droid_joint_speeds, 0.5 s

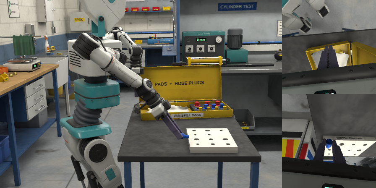R joints 65 143 -109 142 -145 28 -109, 198 -538 74, 49 -30 -82, 61 79 8, 22. L joints 109 21 -106 123 101 -73 69, 309 46 126, 0 0 -100, 49 87 0, 3. Torso joints 370. Base. Camera -621 -1687 576, 47 85 -22, 87 -49 -3

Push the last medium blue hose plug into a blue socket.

[-0.19, -0.47, 0.80, -0.17, 1.03, 0.40, 0.36, 1.00, 0.00, 0.00, 0.00, 0.01, 0.00, 0.00, 0.00, 0.95, 0.000, 0.000, 0.000, 0.000]
